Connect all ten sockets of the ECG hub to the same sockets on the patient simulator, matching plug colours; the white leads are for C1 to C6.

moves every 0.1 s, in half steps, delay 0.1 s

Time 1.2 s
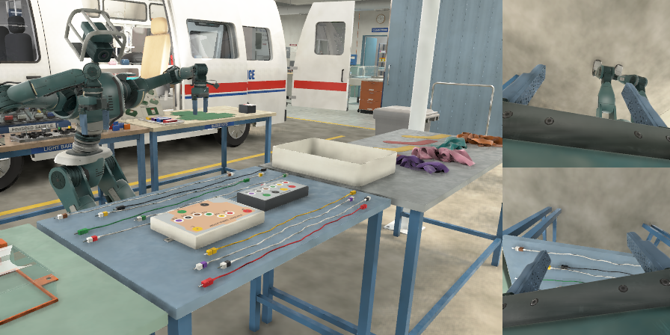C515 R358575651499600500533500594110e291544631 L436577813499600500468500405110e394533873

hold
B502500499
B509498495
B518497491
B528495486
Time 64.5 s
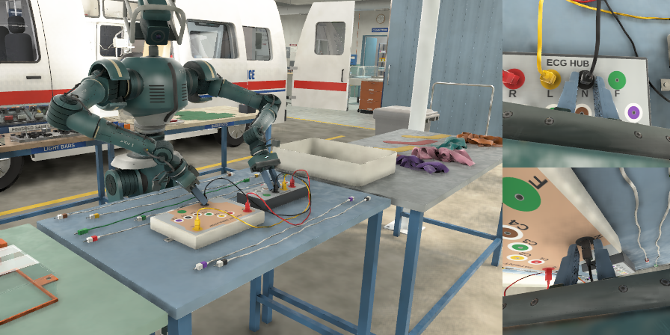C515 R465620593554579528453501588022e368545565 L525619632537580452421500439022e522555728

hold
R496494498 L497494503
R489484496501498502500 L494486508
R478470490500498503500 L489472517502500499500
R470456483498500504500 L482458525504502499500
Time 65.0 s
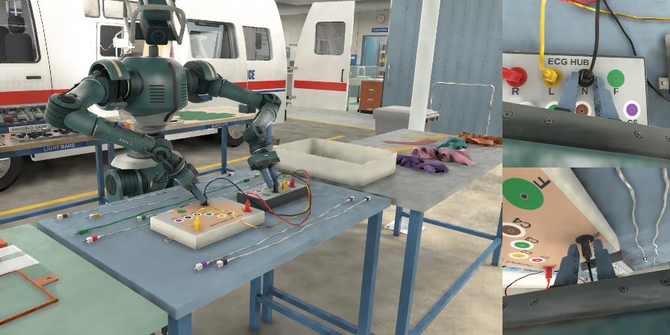C515 R463617592553580528452500588022e367545565 L524617633537580452421500439022e522555729

R465452480494498508500 L483452527510506499500
R464454475490496513500 L489454525517510502500
R465456474486496517500 L494458521524514501500
R465458474483494520500 L495460519530518501500
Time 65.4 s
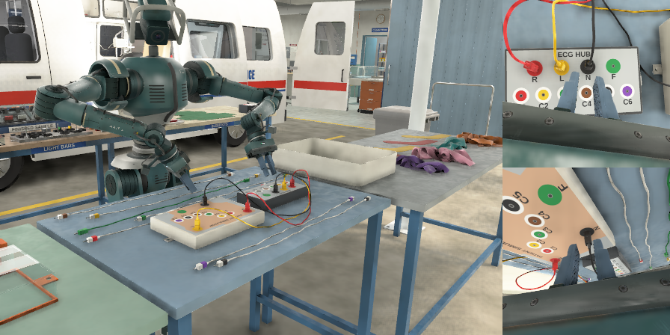C515 R455607587547585524451502587022e360539565 L521607639535584458418506444022e524549732

R464460473482494523500 L497460518531520500500e509456482
R466460471482494523500 L500460518531518500500e507456481
R464464473481494524500 L497464521531518500500
R461470472481494524500 L494470524531520500500
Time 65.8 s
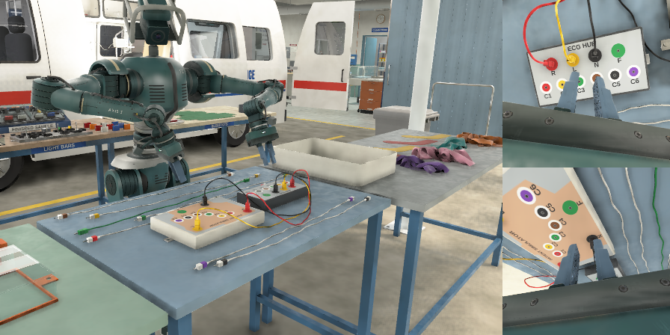C515 R448598581531594514447505584022e358533565 L520598643530592474410517459022e526540729

R455482475481494521500 L488482529531520500500
R448496476481494521503 L481496534531518500503
R443508475481494524500e491488502 L477508541531518500500
R443514475481494524500 L475514542531518500500
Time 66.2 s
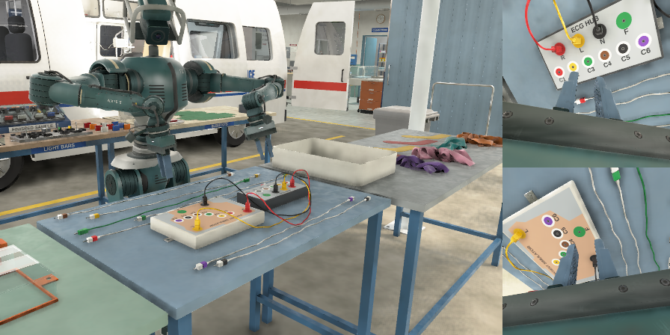C515 R437595576514599501442508581025e357529566 L517595650528596492406525478025e526535726

R441516476482494523500 L473516543531518500500
R438516476482494523500 L473516543531518500500
R440514475480494522500 L475514545531520500500
R441514476480494522500 L473514543531520500500
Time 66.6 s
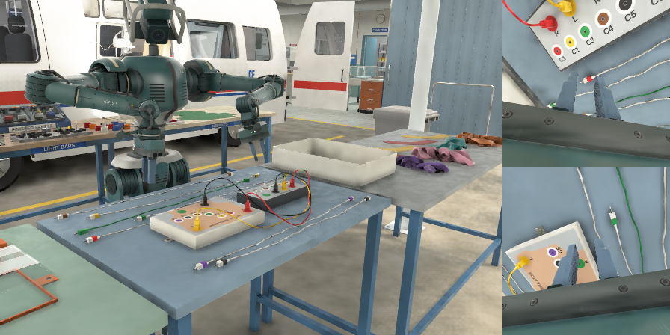C515 R424599570497599487437508577025e354528566 L511599660528595510404528498025e526534722

R442514478482494523500 L473514543531518500500
R441514476482494523500 L473514543531518500500
R441514476481494521500 L473514543531518500500e497496471
R440512478480494522500e490502503 L475512542530518498500e497480466
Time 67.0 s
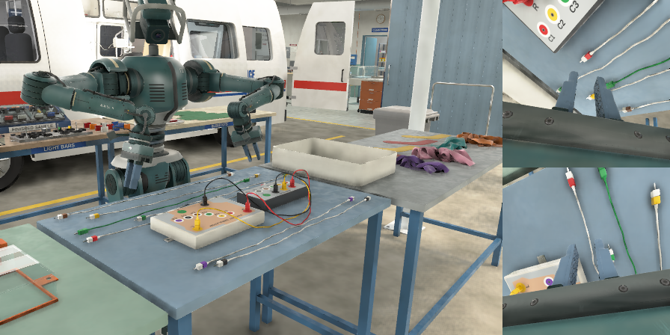C515 R411602565482594472432508573025e351529567 L505602670531591528406527519025e525535718

R442514478481496524500 L477514541530520498500e495480463
R449520480482496523500 L477520538531520500500e491486455
R454530486482494523500 L477530535531518500500e489502452
R461538491480494522500 L476536531531518500500e486522452
